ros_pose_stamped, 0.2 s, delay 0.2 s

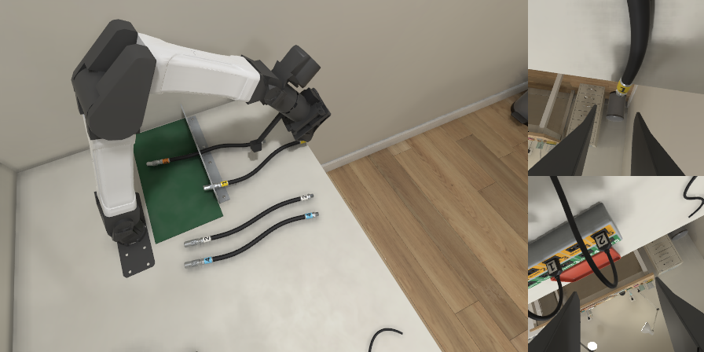R 286 -297 109, 80 4 -60, 14 96 25, 75. L 542 359 44, 64 -5 -77, 9 100 0, 38. Camera 277 -8 603, 18 46 -87, 91 -40 -2
right_pose: {position: {x: 0.2856, y: -0.2971, z: 0.1091}, orientation: {x: 0.118, y: 0.885, z: 0.080, w: 0.443}}
right_gripper: {position: 0.0750}
left_pose: {position: {x: 0.5425, y: 0.3586, z: 0.0443}, orientation: {x: 0.042, y: 0.939, z: -0.013, w: 0.341}}
left_gripper: {position: 0.0377}

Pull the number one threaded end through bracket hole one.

right_pose: {position: {x: 0.2856, y: -0.2970, z: 0.1091}, orientation: {x: 0.118, y: 0.885, z: 0.080, w: 0.443}}
left_pose: {position: {x: 0.5418, y: 0.3613, z: 0.0138}, orientation: {x: 0.041, y: 0.947, z: -0.015, w: 0.318}}
